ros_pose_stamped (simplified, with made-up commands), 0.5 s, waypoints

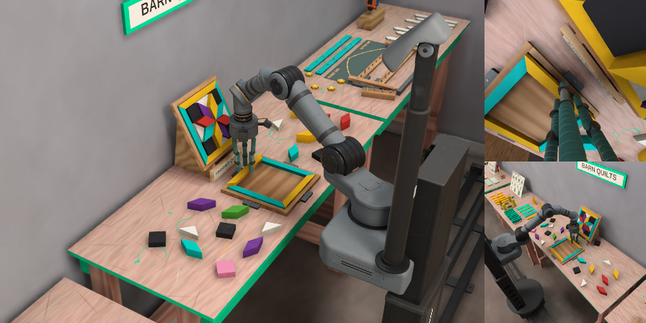R 622 -201 44, -3 -1 -100, 100 1 -3, 35. Base. Camera -412 1478 1377, 44 -71 -55, -85 -53 0
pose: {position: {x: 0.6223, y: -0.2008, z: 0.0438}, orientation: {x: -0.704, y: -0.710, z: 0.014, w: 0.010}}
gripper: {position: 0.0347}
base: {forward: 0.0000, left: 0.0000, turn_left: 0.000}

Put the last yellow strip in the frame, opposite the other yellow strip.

pose: {position: {x: 0.6231, y: -0.2004, z: 0.0330}, orientation: {x: -0.704, y: -0.710, z: 0.014, w: 0.010}}
gripper: {position: 0.0294}
base: {forward: 0.0000, left: -0.0001, turn_left: 0.000}
